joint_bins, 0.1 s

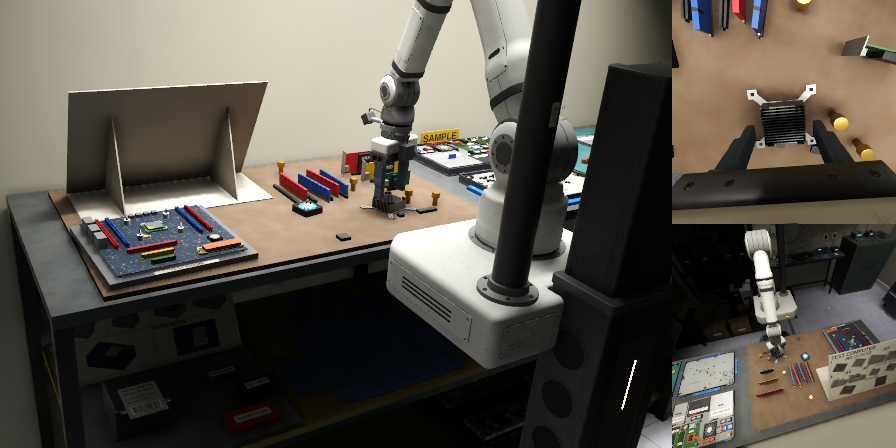R joints 3 29 127 0 24 -20, 473 -21 912, 0 0 -100, 30 -96 0, 68. Torso joints 554. Base. Camera -696 832 1430, 78 -48 -39, -50 -86 6

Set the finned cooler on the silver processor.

128 130 128 128 126 128 158 128 128 128 128
